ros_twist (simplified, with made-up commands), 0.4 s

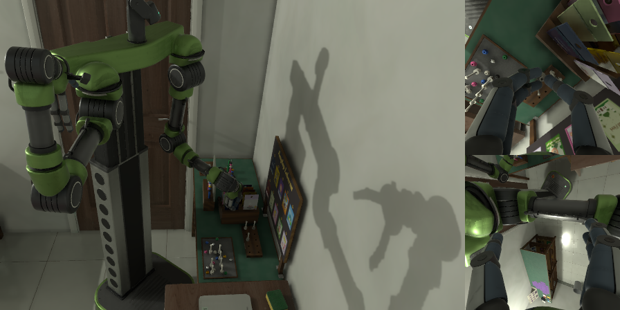R 188 -405 1668, -23 36 -90, 56 -71 -43, 126, tips 0 -75 146, 12 74 147, -12 74 147. L 344 295 899, -3 14 -99, 22 97 13, 3, tips 0 11 146, 12 -10 147, -12 -7 146. Base. Camera 1021 -940 2165, -42 71 -56, 83 55 9

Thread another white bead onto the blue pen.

right_twist: {linear: {x: 0.000, y: 0.000, z: 0.000}, angular: {x: 0.00, y: 0.00, z: 0.00}}
right_gripper: {position: 0.126}
right_thumb: {thumb_x: 0.000, thumb_y: 0.000, thumb_z: 0.000}
right_index: {index_x: 0.000, index_y: 0.000, index_z: 0.000}
right_middle: {middle_x: 0.000, middle_y: 0.000, middle_z: 0.000}
left_twist: {linear: {x: -0.132, y: 0.232, z: 0.083}, angular: {x: -0.22, y: 0.10, z: 0.38}}
left_gripper: {position: 0.000}
left_thumb: {thumb_x: 0.000, thumb_y: 0.000, thumb_z: 0.000}
left_index: {index_x: 0.000, index_y: 0.000, index_z: 0.000}
left_middle: {middle_x: 0.000, middle_y: 0.000, middle_z: 0.000}
cmd_vel: {linear: {x: 0.000, y: 0.000}, angular: {z: 0.000}}
